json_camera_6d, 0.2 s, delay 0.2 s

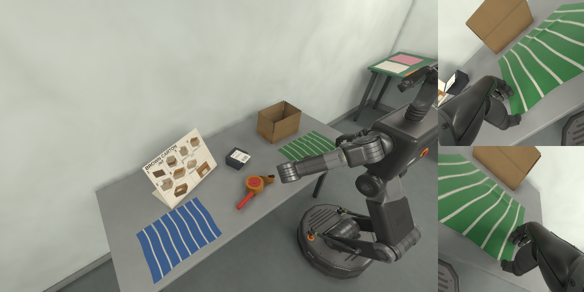R 844 10 1450, 6 73 69, -51 -56 65, 45, tips 15 17 125, 21 77 125, 4 77 125, -12 78 122, -28 79 109. L 565 143 1339, 7 73 68, 51 56 -65, 45, tips 15 -17 124, 21 -77 125, 4 -77 125, -12 -77 122, -28 -79 109. Base. Camera 1876, -8 -74 -67
{"right": {"position": [0.844, 0.010, 1.450], "rotation": [-0.856, 0.393, -0.336, -0.513, -0.565, 0.646], "gripper": 0.045, "thumb": [0.015, 0.017, 0.125], "index": [0.021, 0.077, 0.125], "middle": [0.004, 0.077, 0.125], "ring": [-0.012, 0.078, 0.122], "little": [-0.028, 0.079, 0.109]}, "left": {"position": [0.565, 0.143, 1.339], "rotation": [0.858, -0.391, 0.331, 0.508, 0.561, -0.654], "gripper": 0.045, "thumb": [0.015, -0.017, 0.124], "index": [0.021, -0.077, 0.125], "middle": [0.004, -0.077, 0.125], "ring": [-0.012, -0.077, 0.122], "little": [-0.028, -0.079, 0.109]}, "base": [0.000, 0.000, 0.000]}

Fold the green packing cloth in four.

{"right": {"position": [0.845, 0.010, 1.451], "rotation": [-0.856, 0.393, -0.336, -0.513, -0.564, 0.647], "gripper": 0.045, "thumb": [0.015, 0.016, 0.124], "index": [0.021, 0.077, 0.125], "middle": [0.004, 0.077, 0.125], "ring": [-0.012, 0.078, 0.122], "little": [-0.027, 0.079, 0.109]}, "left": {"position": [0.566, 0.142, 1.341], "rotation": [0.858, -0.391, 0.332, 0.508, 0.560, -0.654], "gripper": 0.044, "thumb": [0.015, -0.017, 0.124], "index": [0.021, -0.076, 0.125], "middle": [0.004, -0.077, 0.125], "ring": [-0.012, -0.077, 0.122], "little": [-0.028, -0.079, 0.109]}, "base": [0.000, 0.000, 0.000]}
